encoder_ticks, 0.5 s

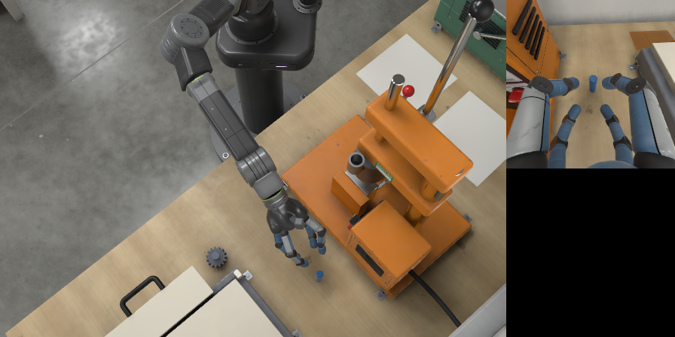R joints -150 -63 -107 75 124 -29 -50, 751 216 93, 61 52 -60, 15 -81 -56, 54, tips 0 -35 147, 35 0 147, 0 35 147, -35 0 147. Camera 1072 209 1496, -35 -10 -93, -9 99 -7
341,1334,828,2900,3462,1719,1484,54,0,-35,147,35,0,147,0,35,147,-35,0,147

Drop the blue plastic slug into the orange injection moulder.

317,1321,815,2876,3454,1727,1497,54,0,-35,147,35,0,147,0,35,147,-35,0,147
